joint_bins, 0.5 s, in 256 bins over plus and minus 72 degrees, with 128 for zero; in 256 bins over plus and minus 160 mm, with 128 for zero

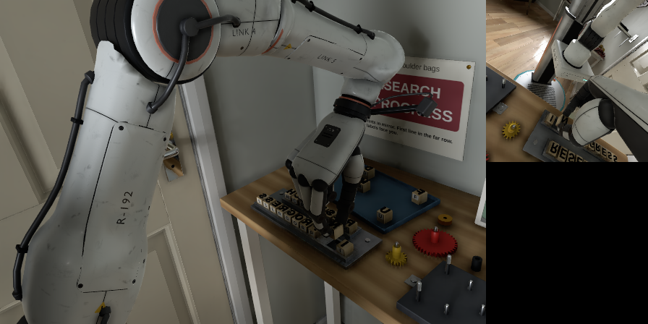R joints 26 26 89 -41 127 141, 461 -198 67, 1 0 -100, -84 54 -1, 5, tips 22 48 176, 22 86 177, 9 63 90, -14 60 80, -31 59 72. Torso joints 421. Camera -93 -308 494, 80 39 -45, 36 -92 -15

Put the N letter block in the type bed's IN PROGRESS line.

128 129 130 132 123 132 0 128 128 128 128 128 128 128 128 128 128 128 128 128 128 128 128
